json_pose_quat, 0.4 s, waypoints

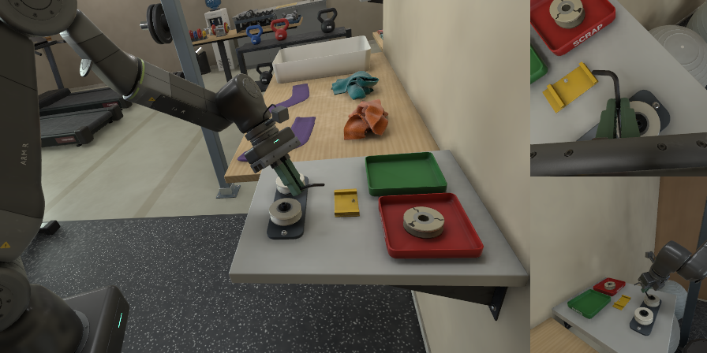R 599 132 80, 30 -47 -83, -82 -58 3, 5. Camera 495 -420 467, 7 85 -52, 96 -19 -19
{"arm": {"position": [0.599, 0.132, 0.080], "rotation": [0.147, 0.851, -0.437, 0.253], "gripper": 0.005}}

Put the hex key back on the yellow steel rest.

{"arm": {"position": [0.645, 0.143, 0.058], "rotation": [-0.009, 0.720, -0.650, 0.241], "gripper": 0.000}}
